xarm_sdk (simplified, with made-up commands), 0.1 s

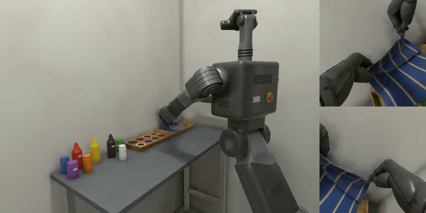R 756 -175 150, 48 16 -86, 82 28 50, 0, tips 12 55 120, 21 43 123, 1 52 127, -13 47 122, -28 49 110. L 695 -14 114, 49 -2 -87, -87 3 -49, 0, tips 15 -54 119, 21 -58 126, 3 -52 124, -13 -49 122, -27 -51 109. Base. Camera -572 827 448, 84 -53 -16, -54 -84 -3
right.set_servo_cartesian([756.4, -175.5, 149.7, 149.9, 0.2, 108.8])
right.set_gripper_position(0)
right.move_thumb(11.7, 55.4, 119.8)
right.move_index(21.0, 42.7, 122.9)
right.move_middle(0.8, 51.7, 127.4)
right.move_ring(-12.6, 46.8, 121.8)
right.move_little(-27.8, 49.1, 109.7)
left.set_servo_cartesian([695.4, -13.9, 114.1, -150.8, -0.4, -91.9])
left.set_gripper_position(0)
left.move_thumb(14.9, -53.6, 118.7)
left.move_index(21.2, -58.2, 126.2)
left.move_middle(3.0, -52.2, 123.7)
left.move_ring(-12.6, -49.1, 121.7)
left.move_little(-27.4, -51.3, 109.5)
base.move(0.0, 0.0, 0.0)

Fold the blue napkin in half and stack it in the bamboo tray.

right.set_servo_cartesian([750.1, -177.8, 141.4, 149.9, 0.2, 108.8])
right.move_thumb(18.8, 76.2, 107.5)
right.move_index(18.3, 29.7, 115.8)
right.move_middle(4.8, 38.8, 120.4)
right.move_ring(-12.5, 47.5, 121.8)
right.move_little(-27.7, 49.5, 109.7)
left.set_servo_cartesian([693.0, -13.4, 105.2, -150.9, -0.3, -91.9])
left.move_thumb(18.7, -69.7, 109.3)
left.move_index(19.4, -37.7, 117.6)
left.move_middle(4.1, -46.1, 120.7)
left.move_ring(-12.6, -49.0, 121.7)
left.move_little(-27.3, -51.3, 109.5)
base.move(0.0, 0.1, 0.0)
